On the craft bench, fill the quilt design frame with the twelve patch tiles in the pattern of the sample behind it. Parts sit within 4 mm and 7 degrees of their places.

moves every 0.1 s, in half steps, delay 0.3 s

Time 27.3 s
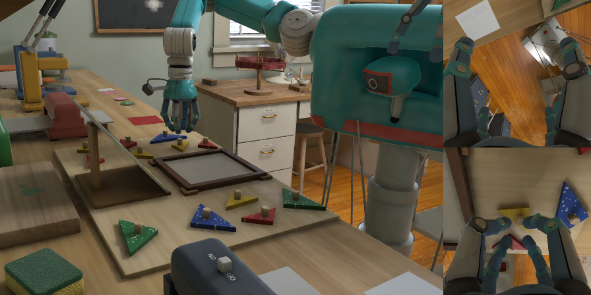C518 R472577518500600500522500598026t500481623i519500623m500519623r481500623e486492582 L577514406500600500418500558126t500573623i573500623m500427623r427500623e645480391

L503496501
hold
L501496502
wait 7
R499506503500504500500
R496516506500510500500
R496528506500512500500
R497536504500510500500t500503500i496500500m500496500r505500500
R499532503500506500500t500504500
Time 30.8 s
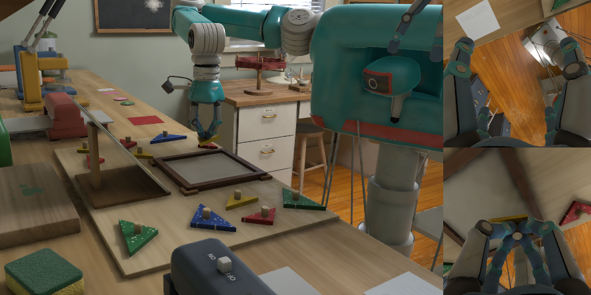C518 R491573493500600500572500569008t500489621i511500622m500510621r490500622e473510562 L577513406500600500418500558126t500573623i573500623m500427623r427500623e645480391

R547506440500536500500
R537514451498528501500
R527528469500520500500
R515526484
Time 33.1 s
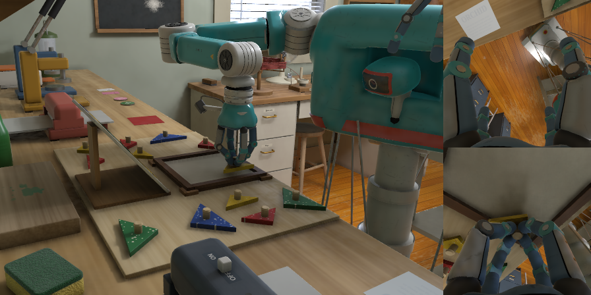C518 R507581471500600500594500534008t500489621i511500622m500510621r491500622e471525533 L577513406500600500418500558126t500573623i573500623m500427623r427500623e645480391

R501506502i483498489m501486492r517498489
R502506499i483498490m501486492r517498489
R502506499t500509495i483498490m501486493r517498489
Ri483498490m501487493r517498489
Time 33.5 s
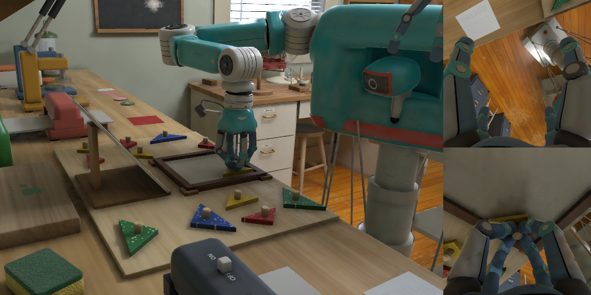C518 R506584471499600500594501535008t500489621i511500621m500510621r490500622e471526534 L577513406500600500418500558126t500573623i573500623m500427623r427500623e645480391

R501498502i483498490m501487493r517498490
Ri483498489m501487492r517498489
Ri483498489m501486492r517498489
Ri483498489m501486492r517498489
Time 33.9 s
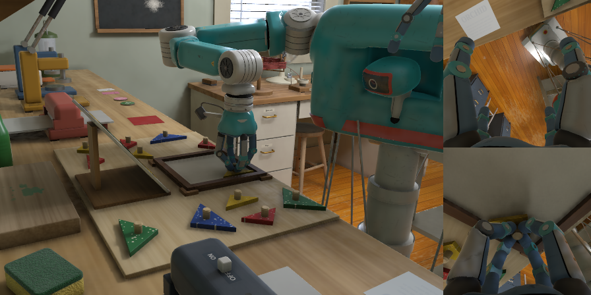C518 R507585471499600500594501535008t500489621i511500622m500510621r491500622e471527533 L577513406500600500418500558126t500573623i573500623m500427623r427500623e645480391

Ri483498490m501487493r517498490
Ri483498490m501487493r517498490
Ri483498490m501487493r517498489
R504498500i483498489m501487492r517498489
R508498498i483498489m501487492r517498489
R510498497i483498489m501487492r517498489
Rt500507497i487498493m501490495r512498493
R503498501t500502499i496500498m500497499r504500498
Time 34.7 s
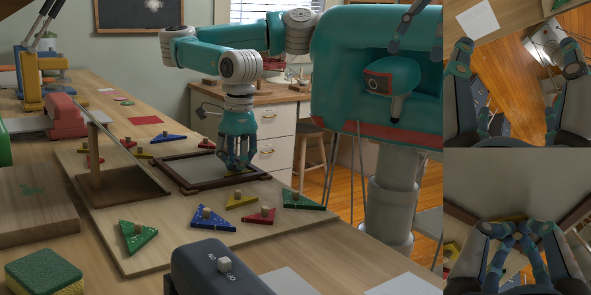C518 R507585471499600500594500535008t500489621i511500622m500510621r491500622e471527533 L577513406500600500418500558126t500573623i573500623m500427623r427500623e645480391

Rt500499500i501500500m500501500r499500500
Rt500498500i502500500m500502500r498500500
R503496501t500498500i502500500m500503500r498500500
Rm500502500
R500490500
R500476500t500499500i501500500m500502500r497500500
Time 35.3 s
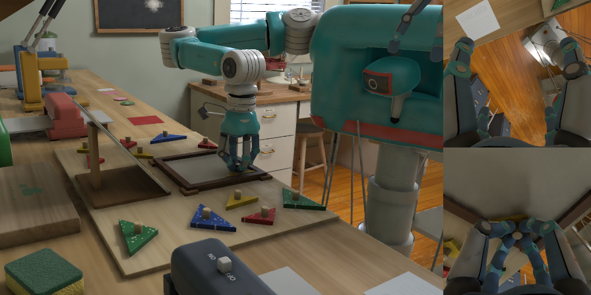C518 R508585470499600500594501535011t500487622i513500622m500512622r489500622e471527532 L577513406500600500418500558126t500573623i573500623m500427623r427500623e645480391

R496462495500506500500t500496501i504500501m500504501r494500501
R483454475496522502500
R468456451492538502500m500504501
R456466430488552503500t500498500i502500500r497500500
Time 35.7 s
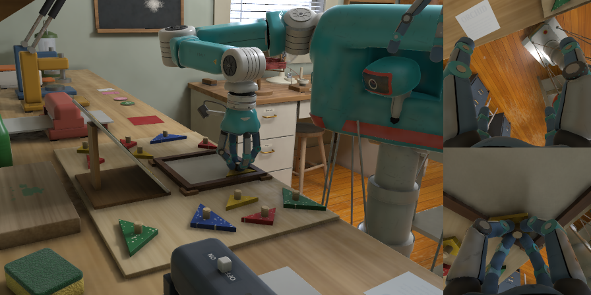C518 R508583470499600500594500535015t500486622i514500622m500514622r487500622e471526532 L577513406500600500418500558126t500573623i573500623m500427623r427500623e645480391

R445480418486562502500t500498500i502500500
R442488412485566501500m500502500
R442492412485566501500
R444494411482566500500
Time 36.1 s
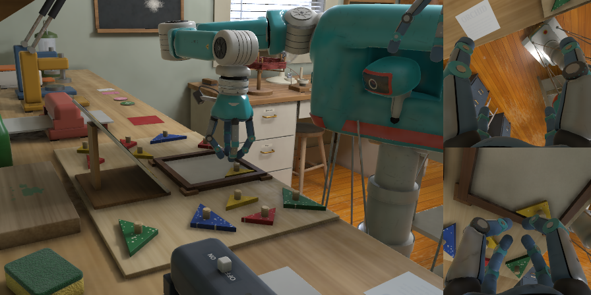C518 R501574461498600496600503510022t500482623i518500623m500518623r482500623e471523528 L577513406500600500418500558126t500573623i573500623m500427623r427500623e645480391

R444496411481566498500
R442496412480566496500
R442498412480566494500
R442502412479566492500
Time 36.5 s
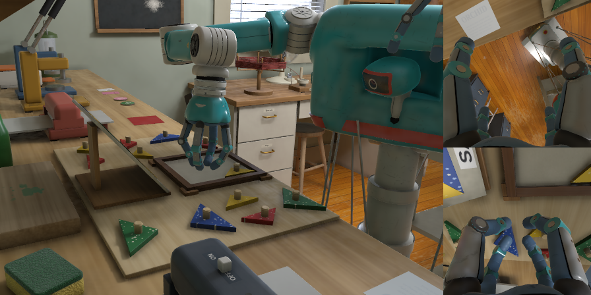C518 R488573441493599487592501461025t500481623i519500623m500519623r481500623e474525518 L577513406500600500418500558126t500573623i573500623m500427623r427500623e645480391

R444504416480562492500
R451504426483554493500
R463506440484542494500
R475508461489526496500
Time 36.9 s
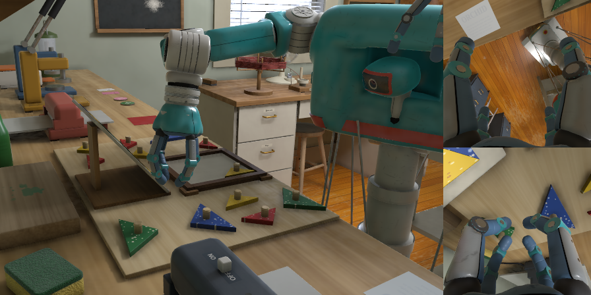C518 R475574422489597477562489423026t500481623i519500623m500520623r481500623e479527506 L577513406500600500418500558126t500573623i573500623m500427623r427500623e645480391

R486510480495514498500
R494506492
R499500498498502501500
hold
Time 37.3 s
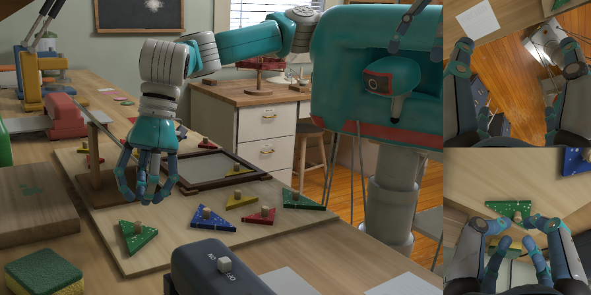C518 R466576409486595472534478409026t500481623i519500623m500520623r481500623e485528496 L577513406500600500418500558126t500573623i573500623m500427623r427500623e645480391

hold
R502508499
R503520496
R503530492
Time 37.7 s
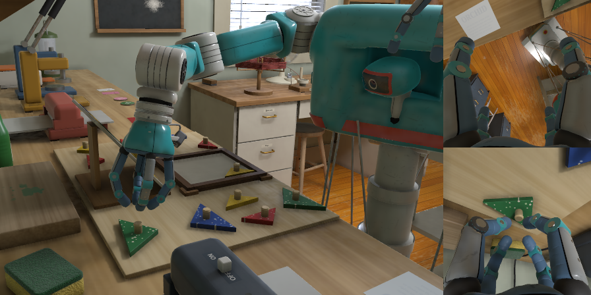C518 R465577408485595471532477408026t500481623i519500623m500520623r481500623e486529495 L577513406500600500418500558126t500573623i573500623m500427623r427500623e645480391

R500532491t500503500i497500500m500497500r503500500
R499526494t500504500i496500500m500496500r504500500
R498516496i496500500
Rt500504500i496500500m500496500r504500500
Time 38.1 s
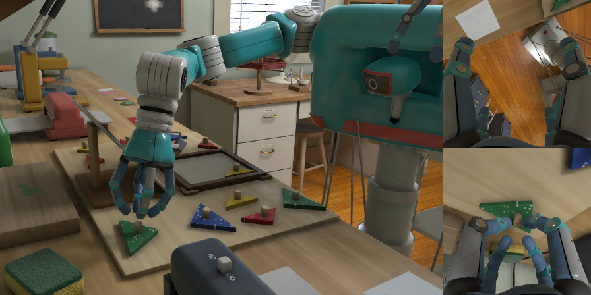C518 R466581407485595471532477408026t500481623i519500623m500520623r481500623e487531493 L577513406500600500418500558126t500573623i573500623m500427623r427500623e645480391

Rt500504500i496500500m500496500r504500500
R501496502t500504500i496500500m500496500r504500500
R501494502t500501500i497500499m500497499r503500499
R503484505t500506497i490500495m500490495r510500495
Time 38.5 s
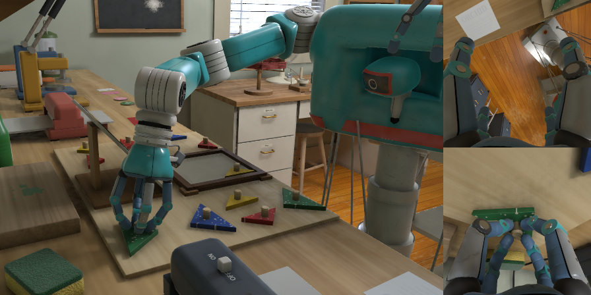C518 R465586406485595471532477408018t500485623i516500623m500516623r484500623e489532492 L577513406500600500418500558126t500573623i573500623m500427623r427500623e645480391

R506468513t500511493i483500490m500483490r516500490e483484515
R517450525501502497500t500512493i482500489m500482490r518500490
R529442537503506496500m500484491r516500491
R548456554505516493500r514500492
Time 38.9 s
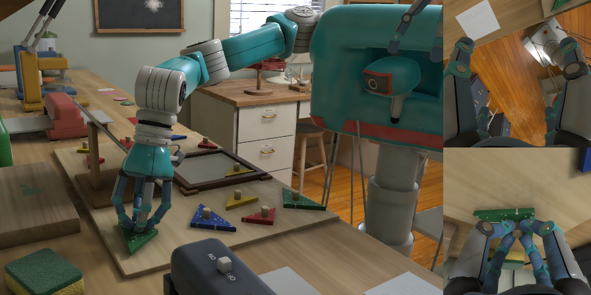C518 R465585406485595471532477408012t500488623i513500623m500513622r488500622e489532492 L577513406500600500418500558126t500573623i573500623m500427623r427500623e645480391

R563478572507524488500
R567490583511530486500
R562492588511530486500
R555494591513530485500
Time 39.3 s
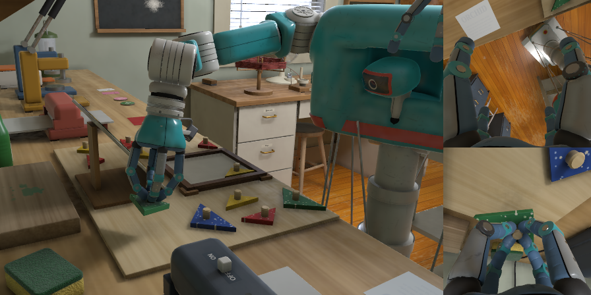C518 R472575413486595474526478406008t500489622i511500622m500510621r490500621e483528499 L577513406500600500418500558126t500573623i573500623m500427623r427500623e645480391

R546496596514532487500e478502555
R537500600515532489500
R530500603515532489500
R521502603513530489500
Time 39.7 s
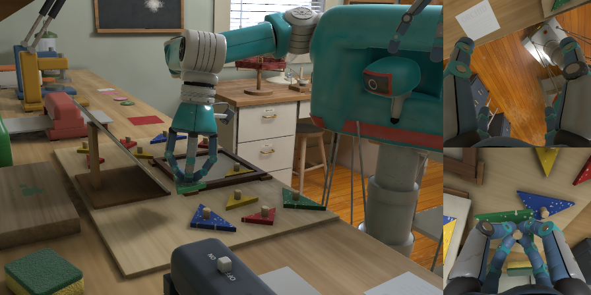C518 R484574429490598482506482402008t500489622i511500622m500510621r490500621e477531511 L577513406500600500418500558126t500573623i573500623m500427623r427500623e645480391

R512504599512528492500
R507512579510522493500
R503520556508516494500
R501524530
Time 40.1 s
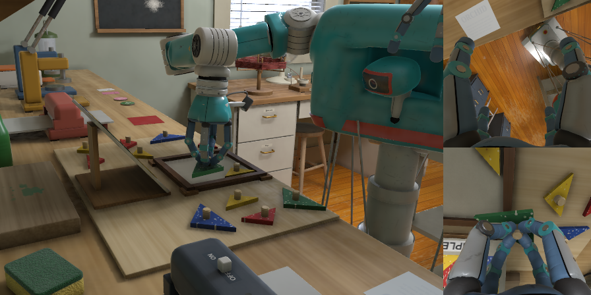C518 R492574453496600494479493403008t500489622i511500622m500510621r490500621e473531525 L577513406500600500418500558126t500573623i573500623m500427623r427500623e645480391

R501520511502502499500
R501512502
Ri483499490m501486492r514499492
Ri483499490m501486492r514499492
